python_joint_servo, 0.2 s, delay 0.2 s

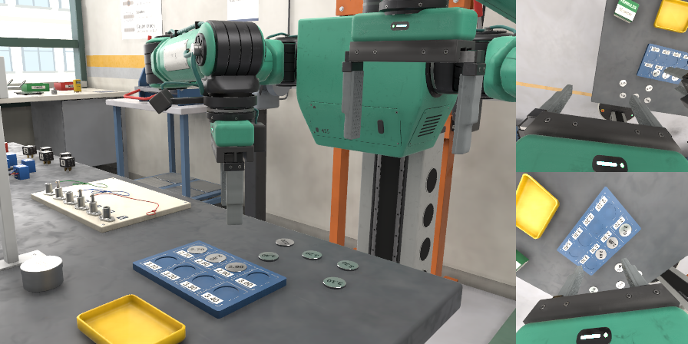R joints 90 -1 -86 67 88 -93 106, 631 116 101, 0 0 -100, -62 -79 0, 73. L joints 84 51 -60 94 88 -116 42, 602 344 224, 0 0 -100, 0 -100 0, 110. Torso joints 582. Camera 1060 563 298, -71 -66 -23, -68 73 1
right.servo_j([1.565, -0.024, -1.504, 1.163, 1.538, -1.631, 1.851])
right.gripper.move(0.073)
left.servo_j([1.470, 0.889, -1.046, 1.644, 1.533, -2.019, 0.730])
left.gripper.move(0.110)
torso.move(0.582)

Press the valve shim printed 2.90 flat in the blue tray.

right.servo_j([1.584, -0.024, -1.494, 1.152, 1.551, -1.648, 1.841])
right.gripper.move(0.110)
left.servo_j([1.468, 0.890, -1.046, 1.644, 1.532, -2.017, 0.729])
